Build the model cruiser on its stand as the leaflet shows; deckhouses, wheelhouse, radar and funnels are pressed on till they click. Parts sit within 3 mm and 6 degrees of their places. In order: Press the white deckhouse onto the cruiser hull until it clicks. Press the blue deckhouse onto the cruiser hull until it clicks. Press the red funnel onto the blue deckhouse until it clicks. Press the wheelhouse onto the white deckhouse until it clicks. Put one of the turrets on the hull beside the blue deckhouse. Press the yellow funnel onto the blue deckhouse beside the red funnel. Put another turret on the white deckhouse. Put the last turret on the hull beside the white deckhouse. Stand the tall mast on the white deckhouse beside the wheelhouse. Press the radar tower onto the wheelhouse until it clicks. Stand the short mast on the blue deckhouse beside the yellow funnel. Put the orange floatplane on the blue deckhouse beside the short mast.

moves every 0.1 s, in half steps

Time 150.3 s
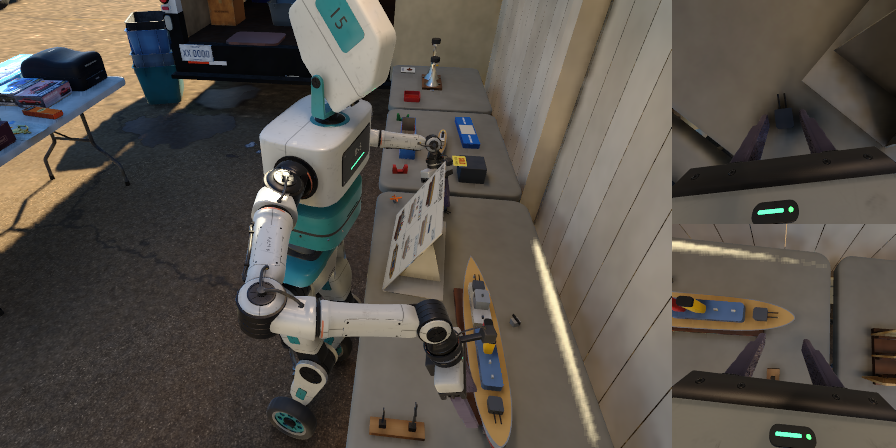C538 R568713368541591491479500402068e465644375 L602753602521593471418500442056e513683625

hold
L500500500500500500471
hold
hold
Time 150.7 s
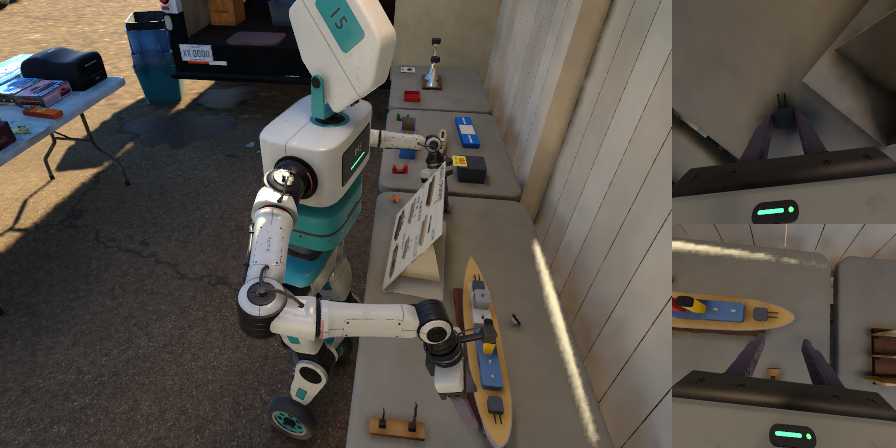C538 R568713368541591491479500402068e465644375 L602753602521593471419500442032e513683625

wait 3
L500500500500500500494
hold
hold
L500484500e500502500
L500464500
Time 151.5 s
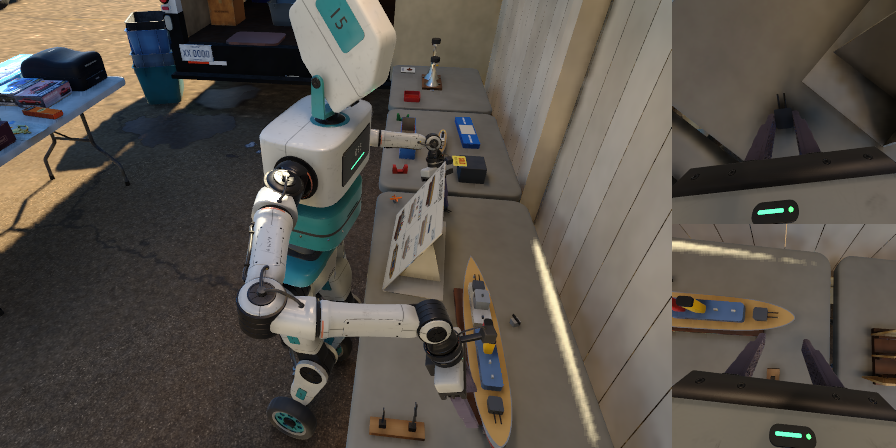C538 R568713368541591491479500402068e465645375 L602751602521593471419500442031e513684625

L500436500500496500500
L501410502500490500500
L505398504501480502500
L509398506498472501500
